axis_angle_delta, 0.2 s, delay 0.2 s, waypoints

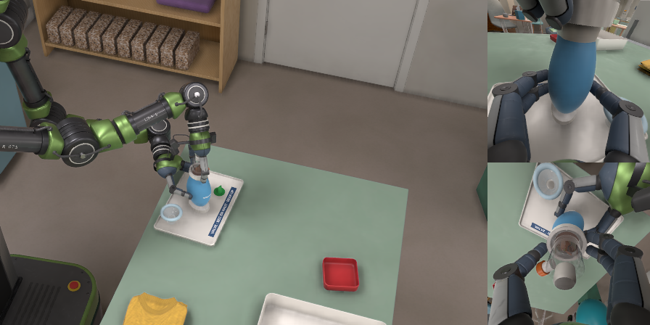R 642 132 1012, 0 0 -100, -44 90 0, 58, tips 0 -41 145, 12 34 147, -12 34 147. L 631 134 921, 85 -48 -22, -49 -87 2, 54, tips 0 36 144, 12 -35 146, -12 -34 145. Base. Camera 907 -1173 2414, -7 69 -72, 99 15 5

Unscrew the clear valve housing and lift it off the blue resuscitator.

right position: 0.0 0.0 0.2; rotation: 0.00 0.00 1.00 54.3; gripper: 3.6; thumb: 0.0 1.9 -0.4; index: 0.0 -1.6 -0.4; middle: 0.0 -1.5 -0.3
left position: 0.0 0.0 -0.2; rotation: 0.12 0.99 -0.08 0.4; gripper: 4.0; thumb: 0.0 -2.9 -0.8; index: 0.0 2.2 -0.5; middle: 0.0 2.7 -0.8
base: 0.0 0.0 0.0
